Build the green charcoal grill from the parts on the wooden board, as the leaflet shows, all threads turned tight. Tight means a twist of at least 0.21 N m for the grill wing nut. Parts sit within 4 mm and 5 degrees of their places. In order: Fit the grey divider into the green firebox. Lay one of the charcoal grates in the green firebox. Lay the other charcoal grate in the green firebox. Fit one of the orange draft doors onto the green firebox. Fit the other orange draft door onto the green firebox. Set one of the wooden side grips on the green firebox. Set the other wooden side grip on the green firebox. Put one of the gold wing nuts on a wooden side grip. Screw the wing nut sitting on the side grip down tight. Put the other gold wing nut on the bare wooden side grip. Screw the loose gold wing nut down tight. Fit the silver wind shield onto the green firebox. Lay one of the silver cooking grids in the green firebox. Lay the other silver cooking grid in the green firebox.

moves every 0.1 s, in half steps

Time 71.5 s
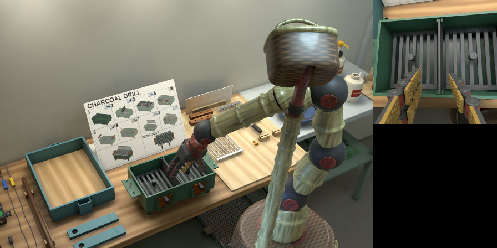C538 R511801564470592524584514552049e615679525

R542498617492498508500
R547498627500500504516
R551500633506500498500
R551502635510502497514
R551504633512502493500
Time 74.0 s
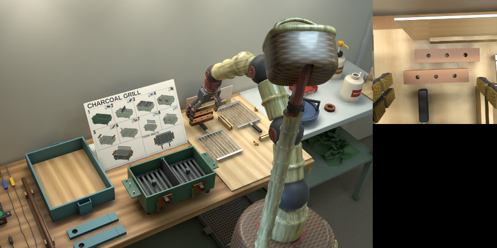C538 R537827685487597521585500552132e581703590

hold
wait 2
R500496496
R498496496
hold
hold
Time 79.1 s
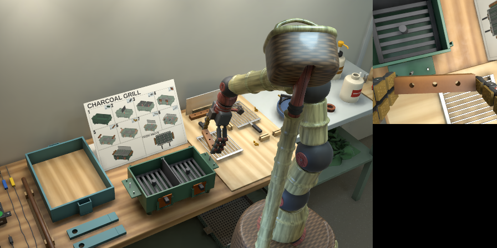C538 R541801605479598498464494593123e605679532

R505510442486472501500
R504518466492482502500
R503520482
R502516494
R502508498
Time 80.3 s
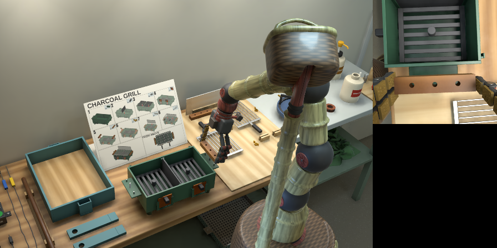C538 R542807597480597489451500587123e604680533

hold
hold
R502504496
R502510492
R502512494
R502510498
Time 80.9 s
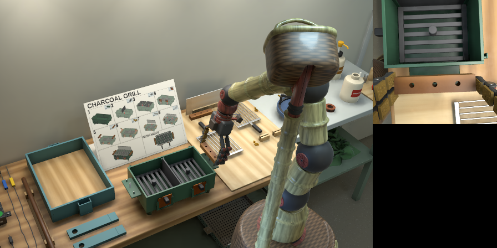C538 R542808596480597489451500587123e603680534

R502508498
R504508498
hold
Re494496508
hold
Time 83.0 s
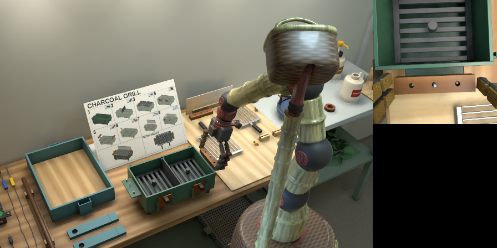C538 R542815596480597489451499587132e601680537

R504462504
R509444527502510500500
R517442555504524498500
R525460594516542499500
R529486624528554500500
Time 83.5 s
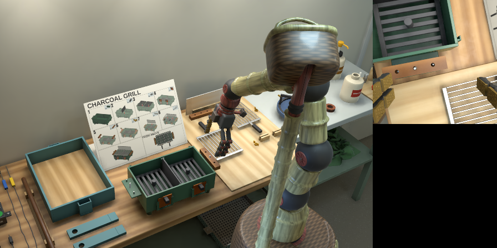C538 R545805609479598500470493595132e604679534

R530506636538562504500
R528512638540562508500
R522516637533562512500
R512520639523560515500
R500524638509558517500
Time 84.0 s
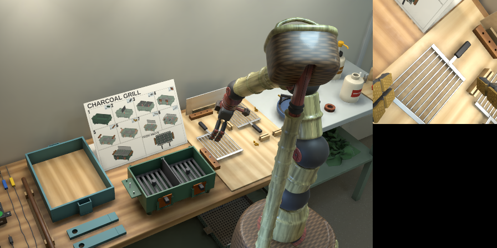C538 R550809644480592534523470593132e600681543

R490528636495556516500
R483532633483556513500
R475534629475554511500
R469536622469554508500
R465538616468552504500
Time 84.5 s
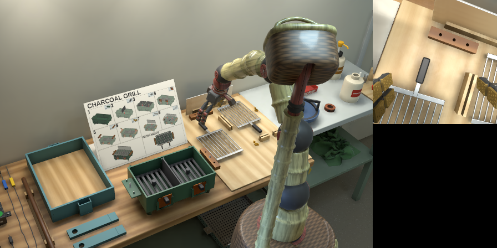C538 R543817676487596523566491575132e588692575

R466538606472548500500
R467536594478542499500
R474532571486532497500
R481526551492524498500
R488516529498514500500
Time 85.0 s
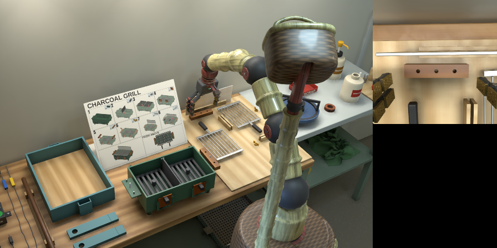C538 R537826697494599510585500552132e578711601

R493508514
R498502504502502500500
hold
R498498498
hold
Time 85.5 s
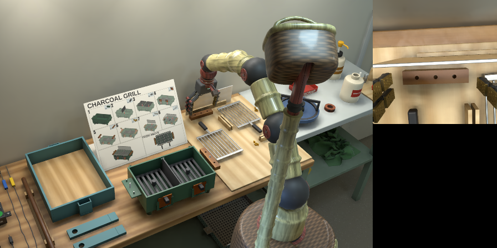C538 R536827698494599510586500551132e577714603

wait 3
R500496496
R498496494
hold
R500496496
hold
hold
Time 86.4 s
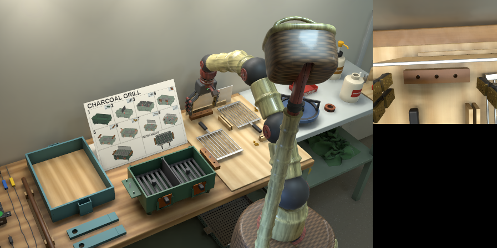C538 R536827697494599510586500551132e577713602

R502508500
R502520502
R502534502500502500500
R500536504
R500532502
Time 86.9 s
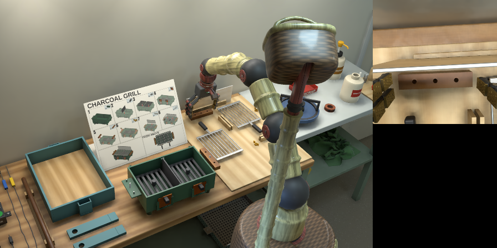C538 R536834698494599510587500550132e576717605

R500522502
R500510500
hold
hold
R500494496502500500460
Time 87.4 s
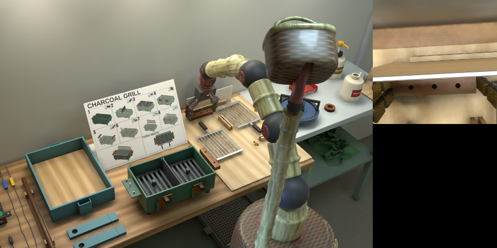C538 R536837699494599510587500550132e576718606

R500496496502500500460
R500496498500500500460
hold
R500496498500500500460
R500496498500500500460
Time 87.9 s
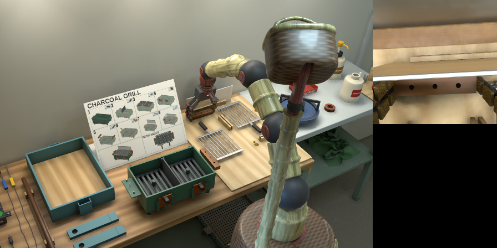C538 R536837699494599510587500550124e576718606

R500496496500500500490
R500496498500500500490
R500496498502500500490
hold
hold
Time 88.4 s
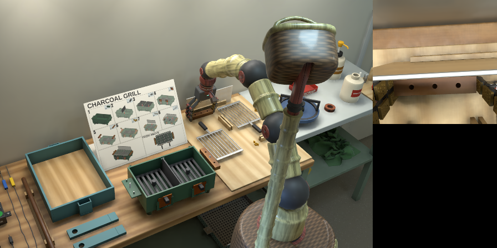C538 R536837699494599511587500550123e576718606

hold
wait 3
R500482492500498500500
R501464484500492500500
R502440462502480500500
R504430436506468500500
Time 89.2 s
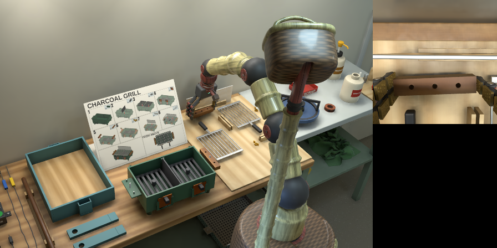C538 R536830694493599511582500558123e577714602

R503416412516456501500
R504410398524448501500
R498408392532446500500
R490416387534448500500
R474430384532452500500
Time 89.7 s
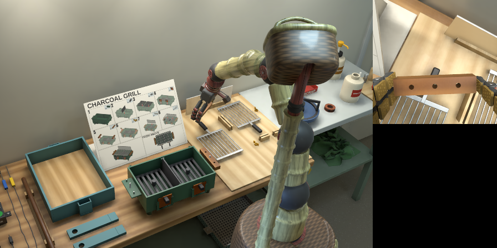C538 R536809668483594531549481585123e586691571

R463444380526456499500
R453456379518458499500
R445466377510462497500
R437474378502466496500
R433482378498468498500
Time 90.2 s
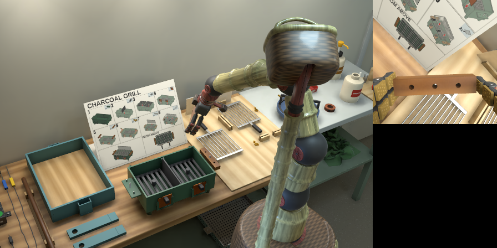C538 R522801638474590536518468593123e594682546

R429488380496468500500
R424492382496470500500
R420494383496472502500
R420498383496474502500
R420500383494474502500
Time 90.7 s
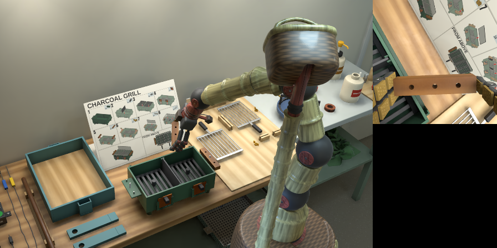C538 R503800609467590528495469595123e596681536

R418500383492474502500
R418500383490474497500
R418502383488474493500
R420502381483474485500
R420502383479476479500
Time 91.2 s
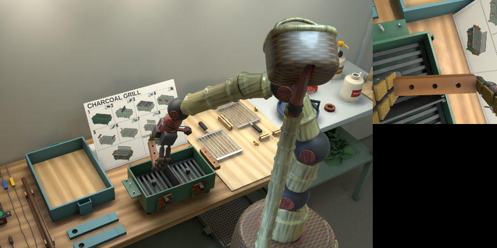C538 R483801580469594513472478594123e589681536

R422504385479476475500
R428508392479476475500
R439512404481480479500
R450516423485484483500
R463518444491488489500
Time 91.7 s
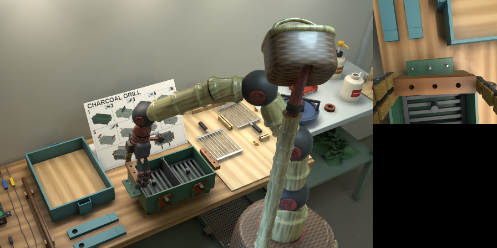C538 R468804556487599496454498589123e568686537

R474516462494492496500
R487512479498496500500
R496508492
hold
hold
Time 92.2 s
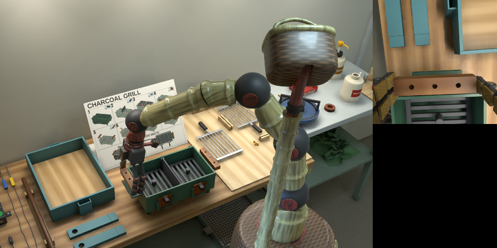C538 R465807552488599494451499587123e563689537

hold
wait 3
R506496500
hold
hold
hold
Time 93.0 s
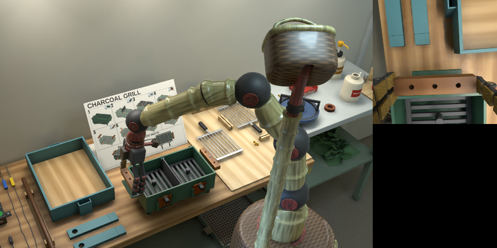C538 R465807553488599494451499587123e563688537

R502502504500498498500
R502508508500498496500
R502510508
R502510504
R502506500
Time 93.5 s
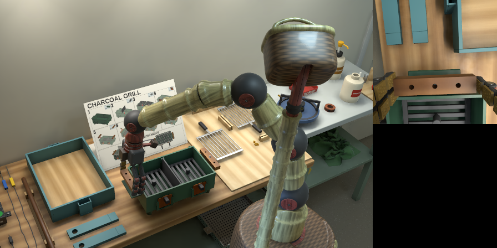C538 R465810554491599494451501587123e561690538

R504504498
R502500500
hold
hold
hold
R504496498
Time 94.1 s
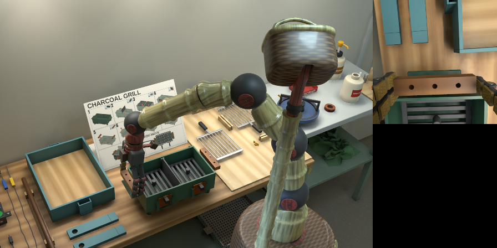C538 R465811554490599494451500587123e560690538

hold
hold
hold
R502508500
R502520500500502500500
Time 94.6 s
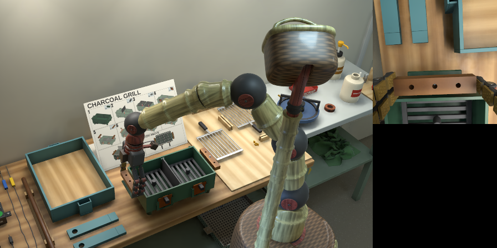C538 R465812554491599494451500587123e560690538

R504524500
R502516500500502502510
R504506498500500502500
R504500498
hold
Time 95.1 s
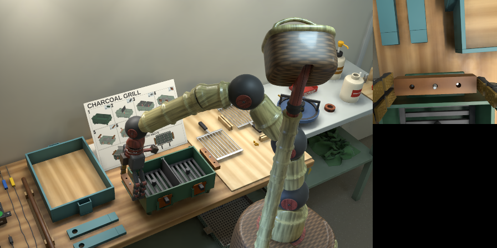C538 R465816554490599494451500587132e559691538

hold
hold
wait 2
R504480500
R506462502500500500496
R519440515500504502500
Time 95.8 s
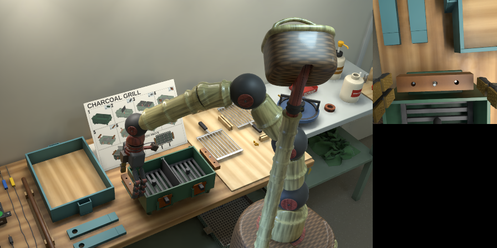C538 R465811554490599494452500587132e560690538

R542432530502510502488
R569440554505518512500
R590456569511524521480
R604472580516526529500
R606476582520528531483
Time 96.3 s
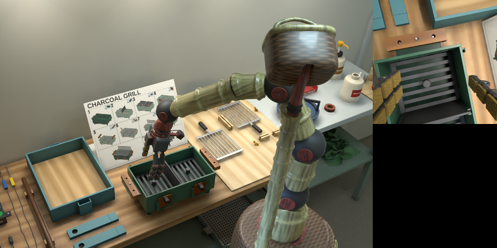C538 R485800569473596505469486594110e584682535

R606480582519528525500
R606482582515528519486
R605484584512528509500
R607488584508528502486
R609490584504530498500
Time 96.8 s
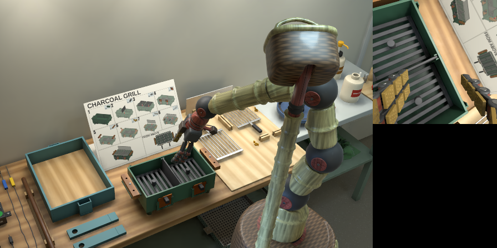C538 R511797590465591522494475597087e608680527

R612494582502530498486
R612498580502532496500
R614504580502532496486
R614510580502534496500
R614514578500534496487
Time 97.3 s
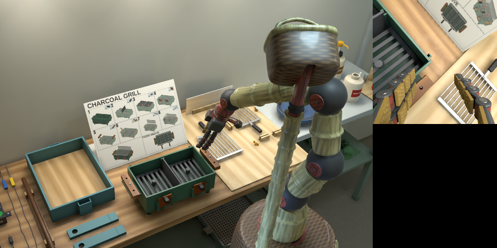C538 R538798610473591530520474595067e613680521

R612518578500536496500
R614522576498536496486
R614530574494536496500
R614532574488538493487
R612538572478538491500
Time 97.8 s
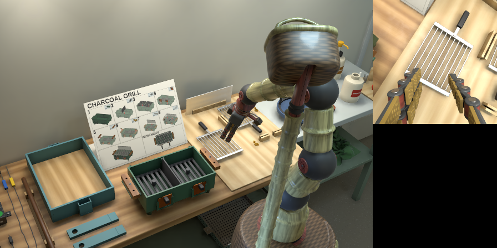C538 R565805628485594530547480586045e608680526

R612542570470538490487
R610544568466538490500
R607544564467538488490
R595542555470534490500
R581540549476530491495
